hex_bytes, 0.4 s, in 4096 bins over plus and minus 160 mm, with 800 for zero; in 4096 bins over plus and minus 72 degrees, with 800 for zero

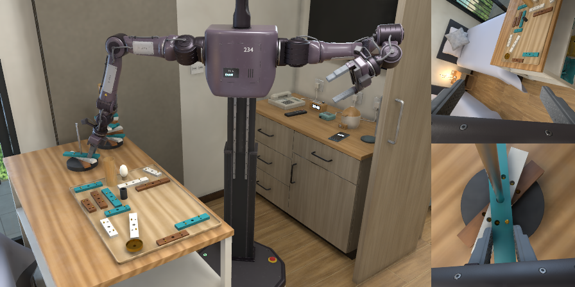R -609 885 1849, -42 90 6, 15 0 99, 29. L 394 414 1362, -86 50 -10, 39 77 51, 110. Base. Camera 951, 0 41 91, 100 0 0

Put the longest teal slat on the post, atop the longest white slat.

8038027F7800800800935800800800800800800000800800800
